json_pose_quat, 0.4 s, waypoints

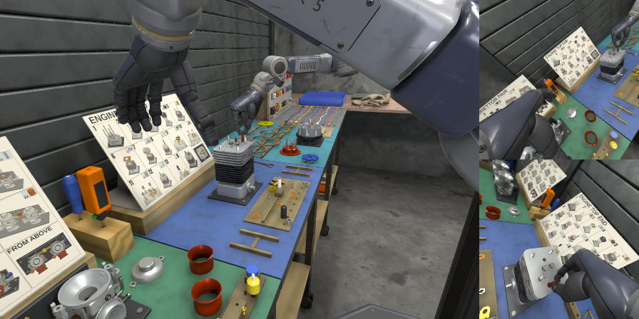R 592 -77 205, 3 3 -100, 76 64 4, 0, tips 15 39 124, 16 56 125, 7 45 62, -11 43 56, -22 42 51. L 461 438 356, -6 -17 -98, -94 34 0, 96, tips 15 23 117, 21 -117 118, 4 -117 119, -13 -117 115, -28 -115 94. Base. Camera 231 735 457, 39 -84 -37, -91 -41 -4
{"right": {"position": [0.592, -0.077, 0.205], "rotation": [0.009, 0.422, 0.906, 0.019], "gripper": 0.000, "thumb": [0.015, 0.039, 0.124], "index": [0.016, 0.056, 0.125], "middle": [0.007, 0.045, 0.062], "ring": [-0.011, 0.043, 0.056], "little": [-0.022, 0.042, 0.051]}, "left": {"position": [0.461, 0.438, 0.356], "rotation": [0.073, 0.572, -0.816, 0.051], "gripper": 0.096, "thumb": [0.015, 0.023, 0.117], "index": [0.021, -0.117, 0.118], "middle": [0.004, -0.117, 0.119], "ring": [-0.013, -0.117, 0.115], "little": [-0.028, -0.115, 0.094]}, "base": [0.000, 0.000, 0.000]}

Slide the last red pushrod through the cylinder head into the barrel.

{"right": {"position": [0.592, -0.076, 0.183], "rotation": [0.010, 0.422, 0.906, 0.020], "thumb": [0.018, 0.052, 0.119], "index": [0.018, 0.043, 0.120], "little": [-0.021, 0.041, 0.051]}, "left": {"index": [0.022, -0.117, 0.118], "middle": [0.003, -0.117, 0.118]}}
